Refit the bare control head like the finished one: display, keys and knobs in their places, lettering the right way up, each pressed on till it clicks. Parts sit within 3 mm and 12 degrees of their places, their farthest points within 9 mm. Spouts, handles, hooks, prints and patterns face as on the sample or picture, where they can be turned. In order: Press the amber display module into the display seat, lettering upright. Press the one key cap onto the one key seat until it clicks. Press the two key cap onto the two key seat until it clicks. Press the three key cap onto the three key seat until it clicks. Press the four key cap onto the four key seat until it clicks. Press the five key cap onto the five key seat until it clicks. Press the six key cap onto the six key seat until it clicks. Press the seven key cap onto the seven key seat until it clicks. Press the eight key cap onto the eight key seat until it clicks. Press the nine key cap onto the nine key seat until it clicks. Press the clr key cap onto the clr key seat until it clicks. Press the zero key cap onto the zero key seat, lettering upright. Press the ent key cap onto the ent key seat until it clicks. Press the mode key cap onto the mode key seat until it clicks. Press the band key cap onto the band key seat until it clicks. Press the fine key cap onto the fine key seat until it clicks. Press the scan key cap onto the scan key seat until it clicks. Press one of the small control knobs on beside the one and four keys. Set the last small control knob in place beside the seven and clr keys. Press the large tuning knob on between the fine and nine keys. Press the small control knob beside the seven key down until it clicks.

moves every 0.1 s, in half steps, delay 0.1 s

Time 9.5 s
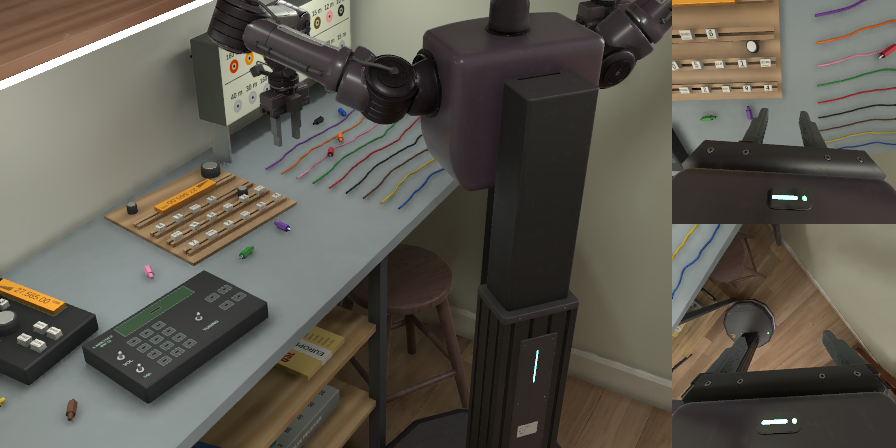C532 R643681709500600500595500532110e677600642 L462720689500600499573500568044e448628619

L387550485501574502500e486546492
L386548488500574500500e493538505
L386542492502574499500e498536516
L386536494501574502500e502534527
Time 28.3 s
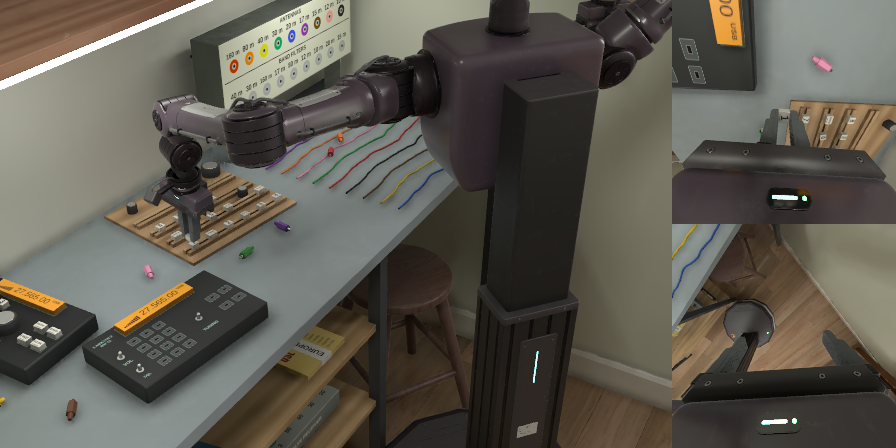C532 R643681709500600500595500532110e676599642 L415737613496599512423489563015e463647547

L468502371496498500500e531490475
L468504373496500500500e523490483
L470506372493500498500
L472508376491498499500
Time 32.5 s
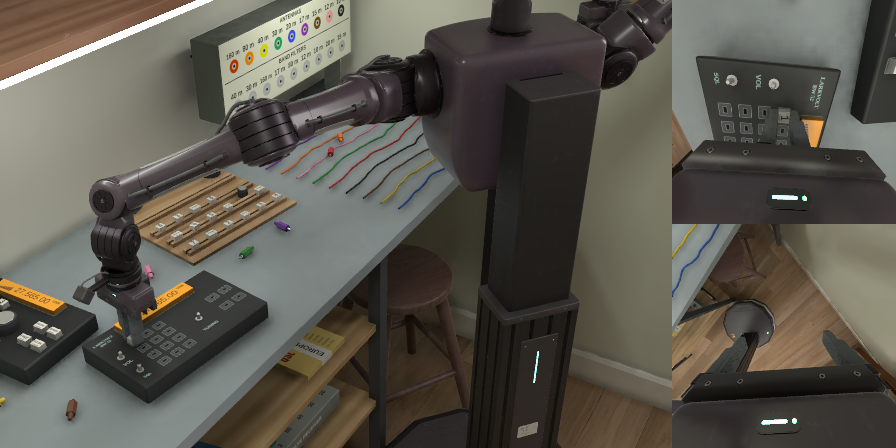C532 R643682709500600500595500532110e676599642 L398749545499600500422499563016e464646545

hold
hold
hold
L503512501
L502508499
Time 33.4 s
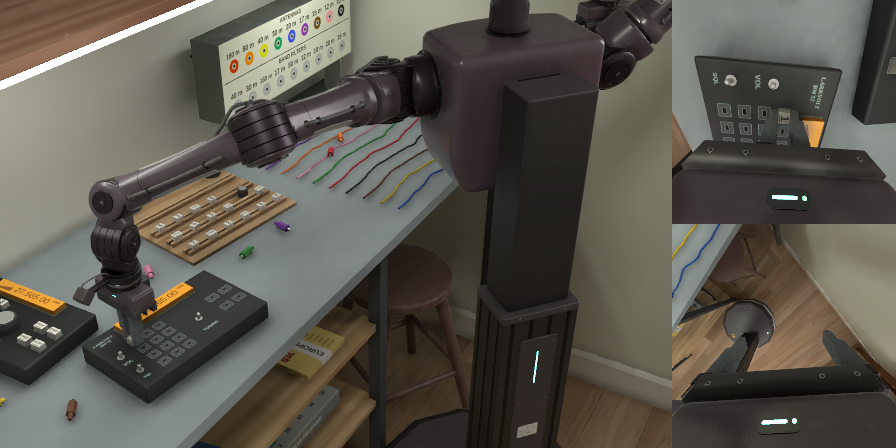C532 R643681709500600500595500532110e676600642 L398750545499600499422500563015e465646545

hold
hold
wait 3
L504492499
L504486500
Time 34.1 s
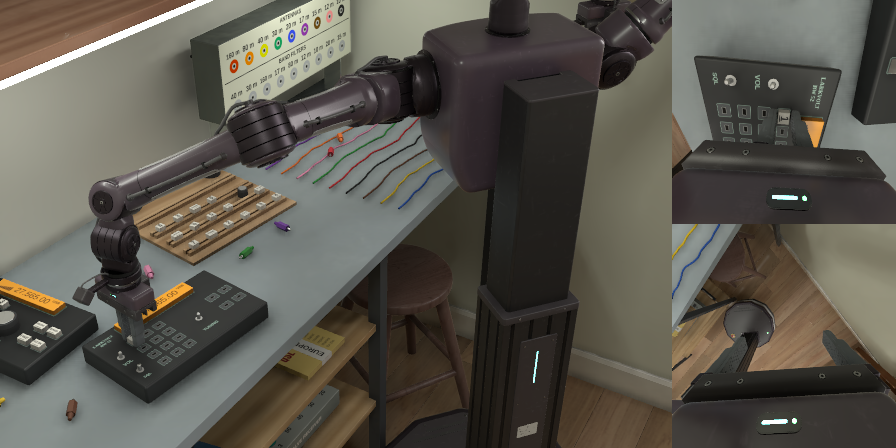C532 R642681709500600500595500532110e676599642 L398750545499600499422500563020e465646545

L503478501
L504472505501500502503
L509476518503500501500
L513482534504500500500
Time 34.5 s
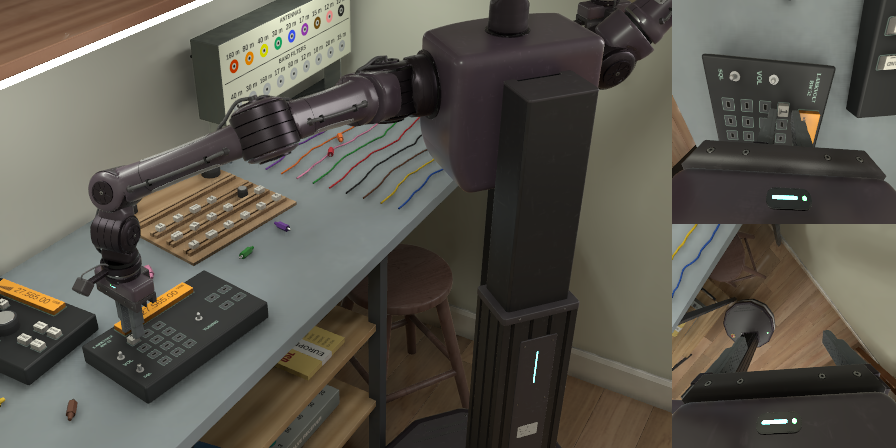C532 R643681709500600500595500532110e676599642 L398745546498600500422499563020e466643544

L517486560507500502500
L524490581507500502500
L530490602507500502500e513508489
L533490614507500502500e506512493
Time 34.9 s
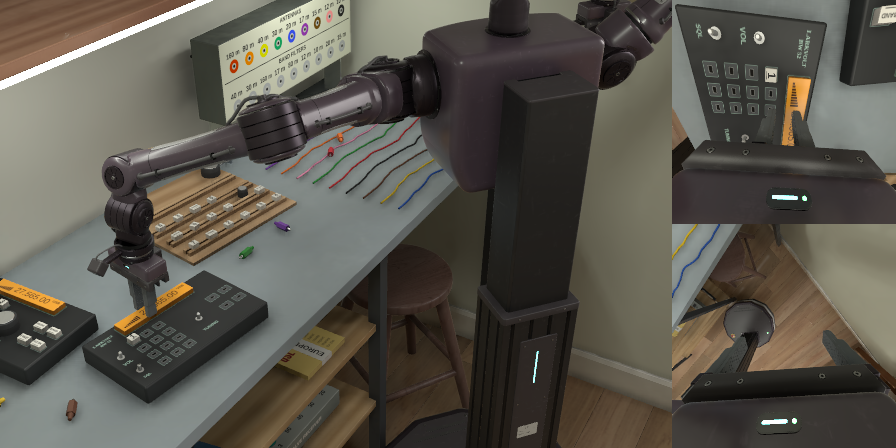C532 R642681709500600500595500532110e676599642 L402742561498600504422495563023e469642542

L535490619505500502500e499514498
L536492621504502500500e488516507
L536496621
L535498619502500499500
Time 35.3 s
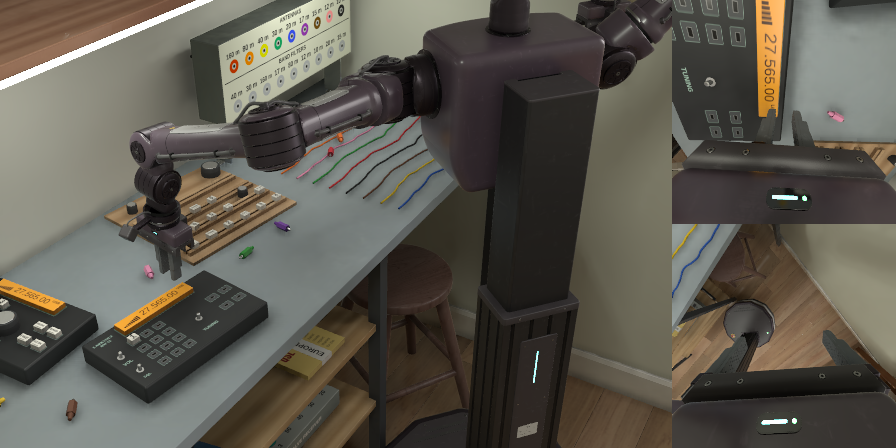C532 R643681709500600500595500532110e676599642 L410741588496600508423492563023e469646541

L537500619
L537500619500500500500e454518543
L536502617497500499500e446520561
L536504617497502499500e444514573
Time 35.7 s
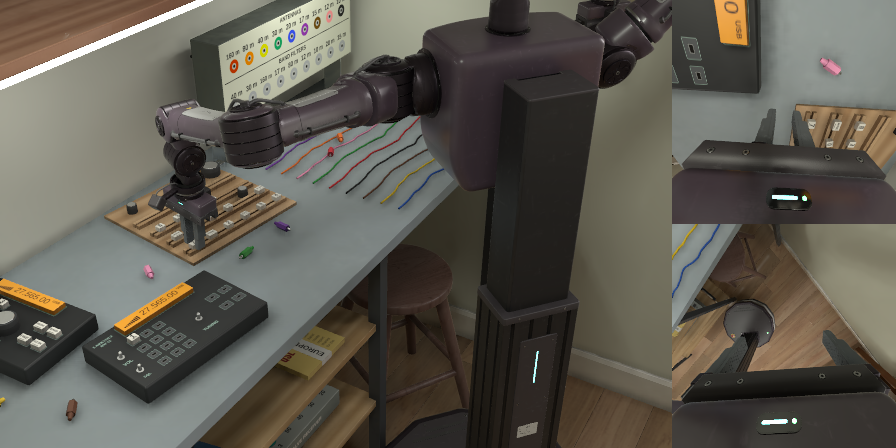C532 R643681709500600500595500532110e676599642 L417741612497600508423492563023e460649550

L535506615495502498500
L534506611495500498500
L533510597495500498500
L526512578495500498500
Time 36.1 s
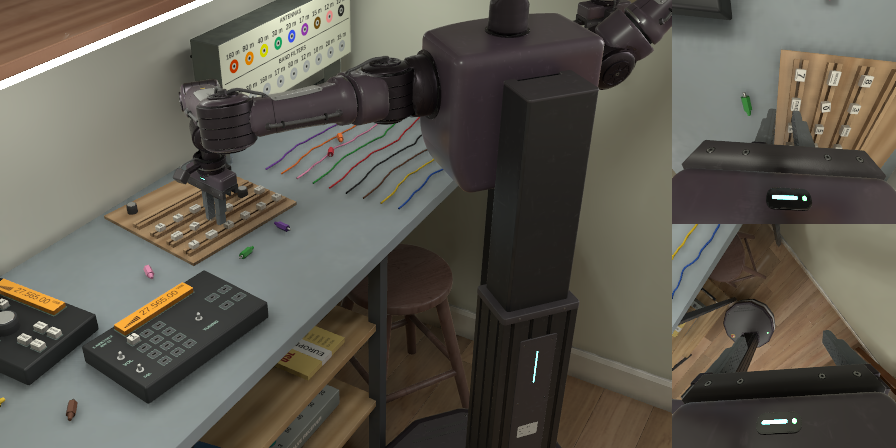C532 R643681709500600500595500532110e676600642 L425743638498600504423496564023e448652569

L518518553495500498500
L512522532
L508518514
L503512503500500500500
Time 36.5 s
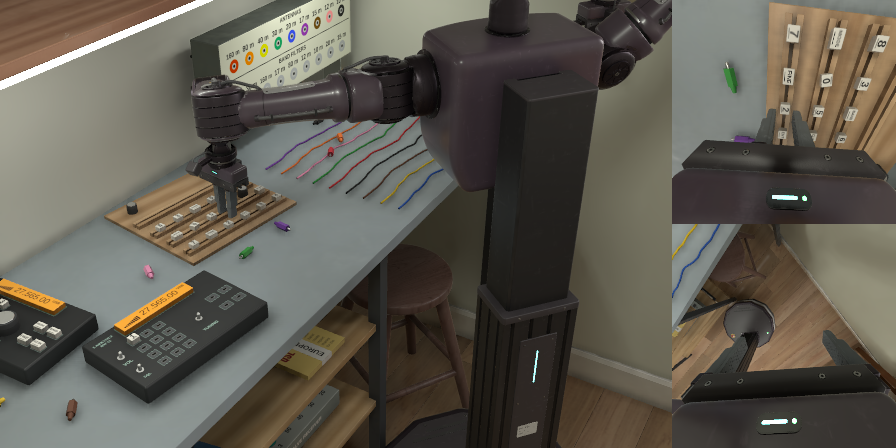C532 R643681709500600500595500532110e676600642 L429747651500600500423500564023e443654583

hold
hold
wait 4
L501500497
L499504498500502500500
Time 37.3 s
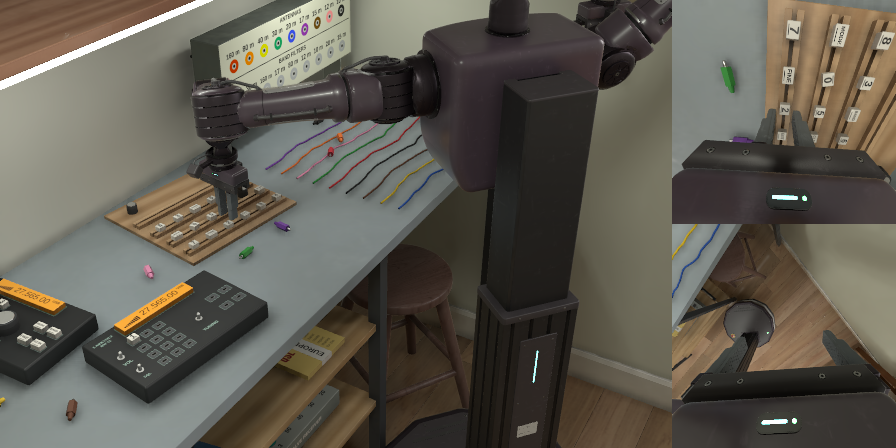C532 R643681709500600500595500532110e676600642 L429749652500600500423500564023e443654584

L499514498
L500522500
L500522500
L501518497
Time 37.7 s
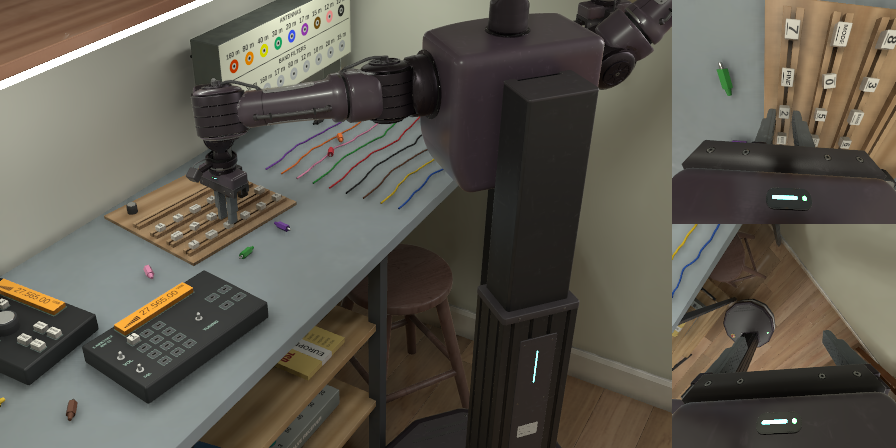C532 R643681709500600500595500532110e676600642 L429751652500600500423500564023e442655585

L503512497
L502504499
hold
hold
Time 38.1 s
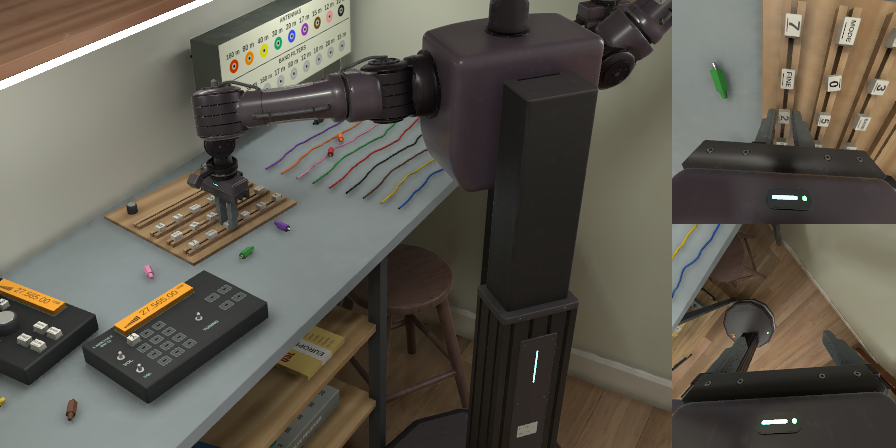C532 R643681709500600500595500532110e676600642 L429755652500600500423500564023e442655586

L501498497500500500477
hold
hold
L502498499
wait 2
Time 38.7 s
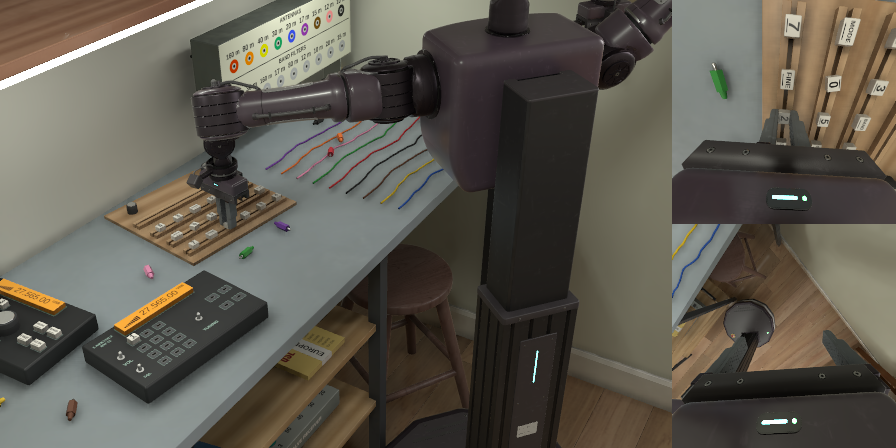C532 R643681709500600500595500532110e676600642 L429755652500600500423500564015e442655586

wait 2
L502494499
L501486497
L500470496
L502454493
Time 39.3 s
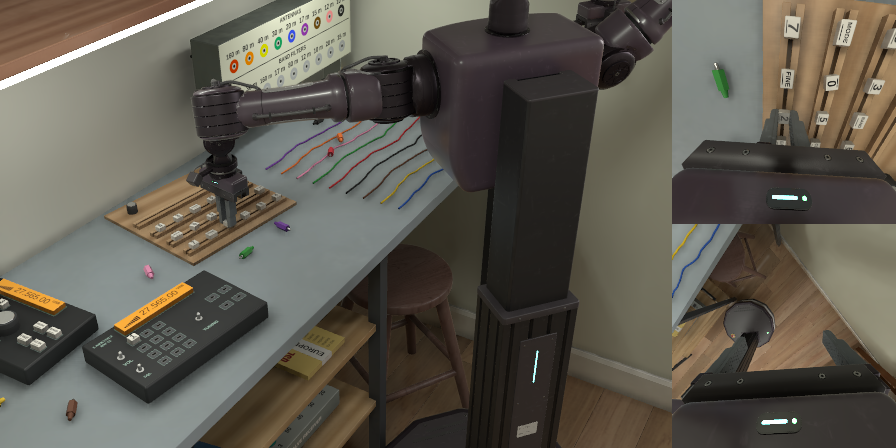C532 R643681709500600500595500532110e676600642 L429753652500600500423500564015e442655586

L498446479503500501500
L493446464505500502500
L486460441510500503500
L480476420512500504500e536490409
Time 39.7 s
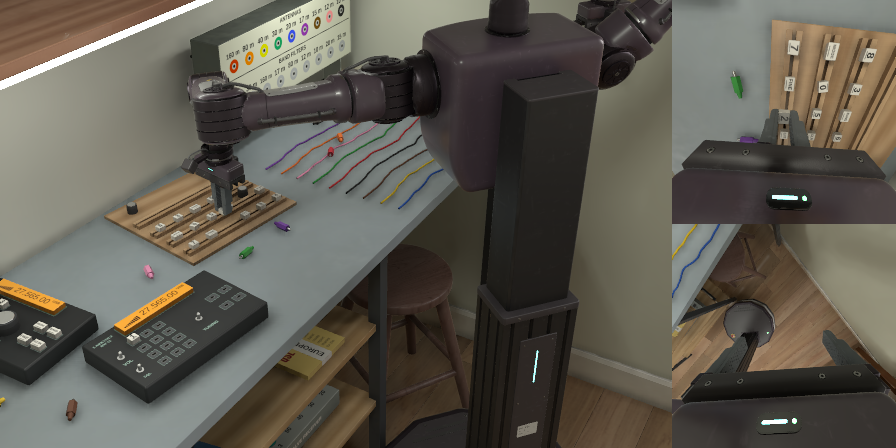C532 R643681709500600500595500532110e676600642 L427742646499600503424497564015e444653578

L475484400510500505500e548494400
L472488389510500503500
L472492382507500502500
L471496380505498502500
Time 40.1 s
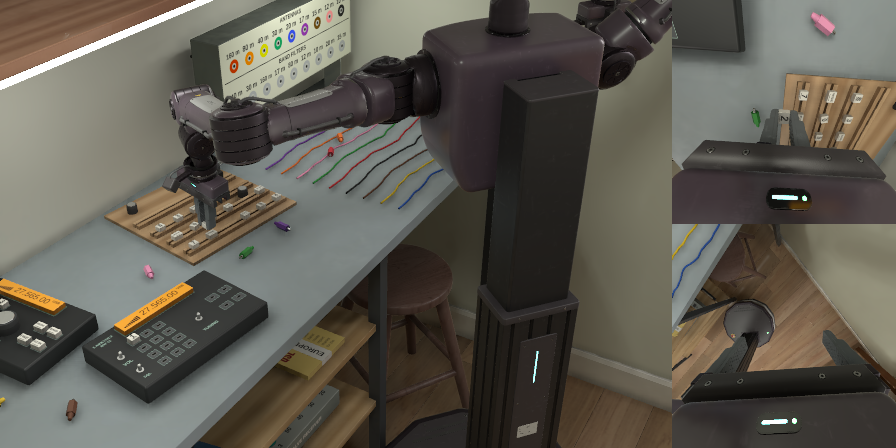C532 R643681709500600500595500532110e676600642 L421739624496599511424490564015e455650556

L471496380e560492439
L473498380e552494452
L473500380e543488466
L471502378497500499500e532482477
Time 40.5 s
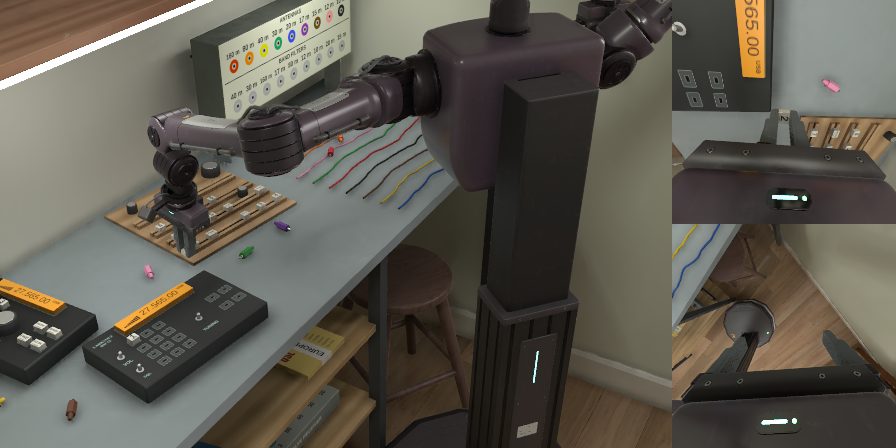C532 R643681709500600500595500532110e676599642 L414738597495599513423488563015e468648542

L471502378493500498500e517486489
L473504380490498497500
L475508383490498497500
L477508391489500498500
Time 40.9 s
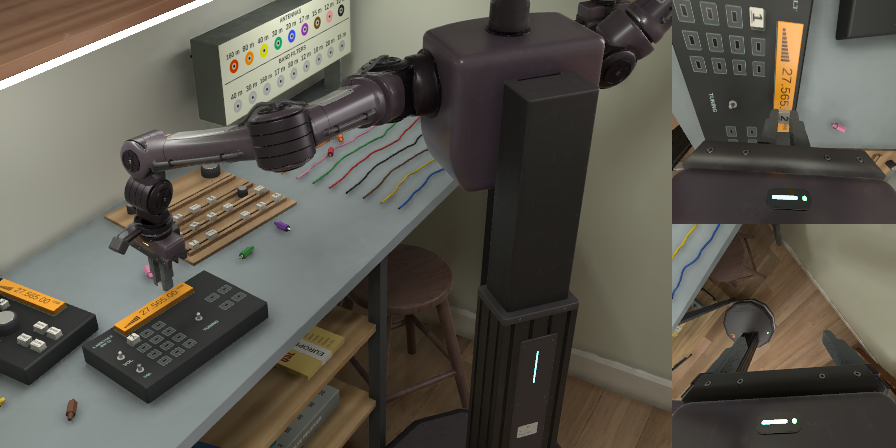C532 R643681709500600500595500532110e676599642 L407739570497600508423493563015e473644538

L482506413489500498500
L486504437490500497500
L493506460492500497500
L499508481
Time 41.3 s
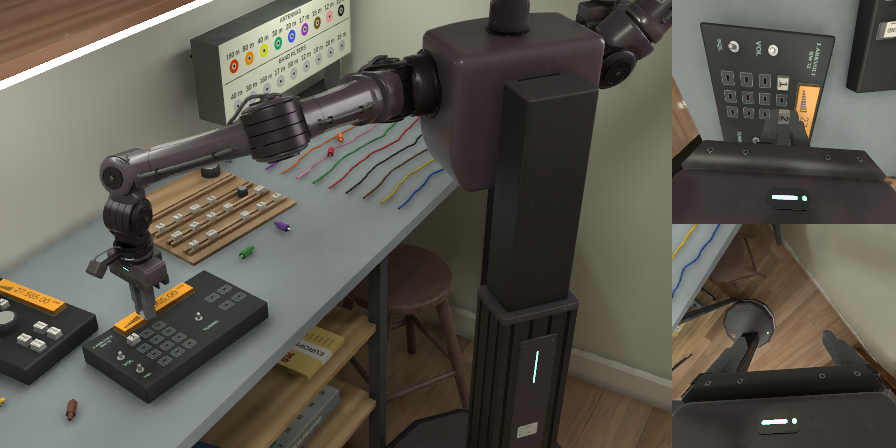C532 R643681709500600500595500532110e676599642 L403741553499600502423498563015e470642541

L502508493
L503508497
L502506499
hold
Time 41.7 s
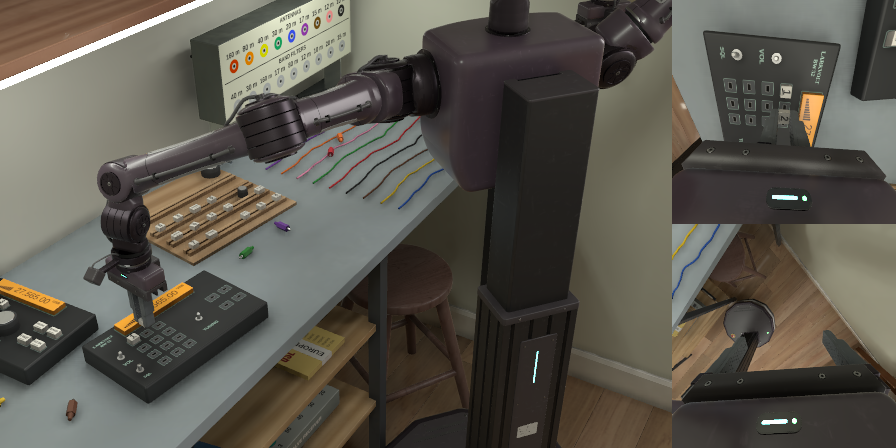C532 R642681709500600500595500532110e676599642 L403743551500600500423500563015e469642542

hold
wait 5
L504500499
L501504497
L501510497
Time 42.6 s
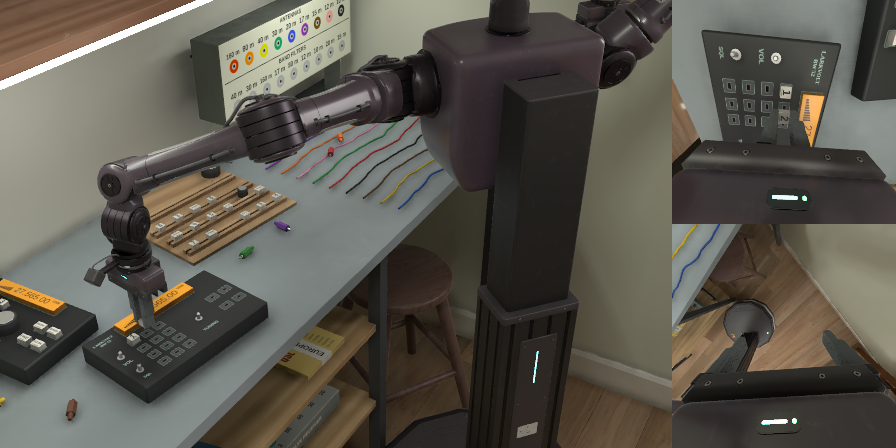C532 R643681709500600500595500532110e676599642 L402744551500600500422500563015e469642542

L502512499e501512497
L502512499
L504512499
L502512499
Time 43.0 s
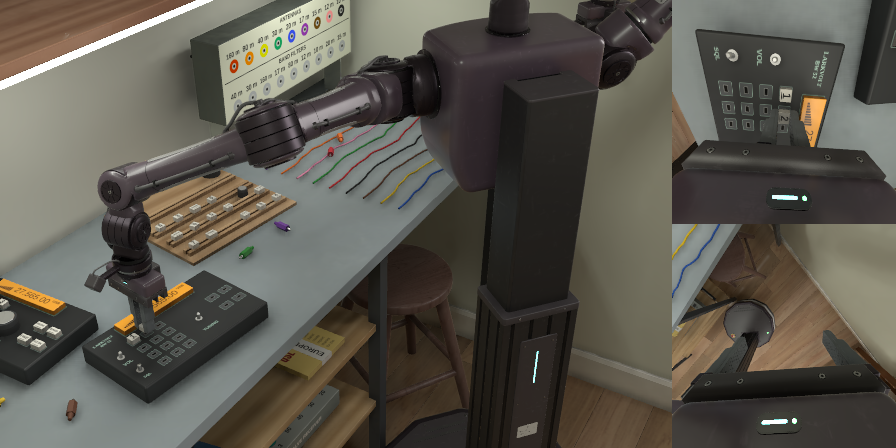C532 R643681709500600500595500532110e676599642 L402747551500600500422500563015e468644542

L502514499
L502516499
L504516499
L504520499
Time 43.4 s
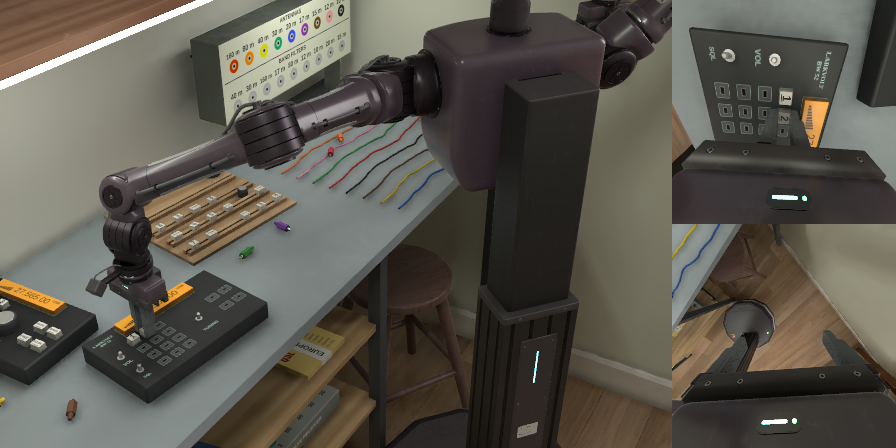C532 R643681709500600500595500532110e676599642 L402749551500600500422500563015e467645543

L504522499
hold
hold
L502516499499500498500
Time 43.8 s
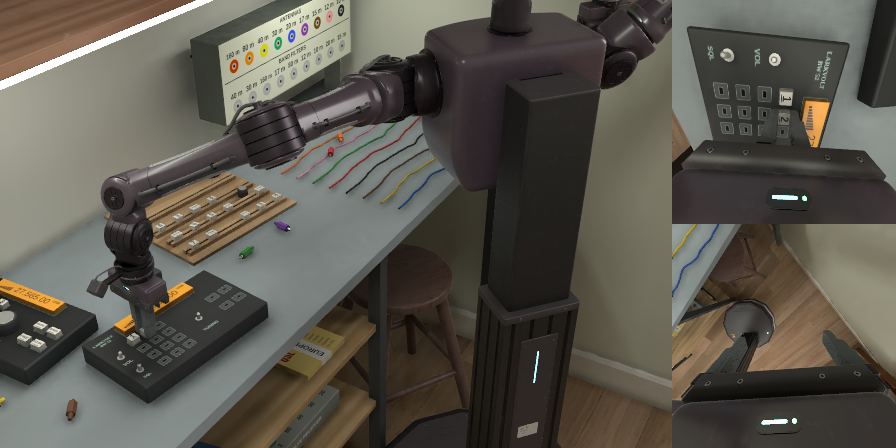C532 R643682709500600500595500532110e676599642 L402750551499600500422499563015e467646543

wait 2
L502512499
L504508499
L504502499500500500500
L504500499500500500510
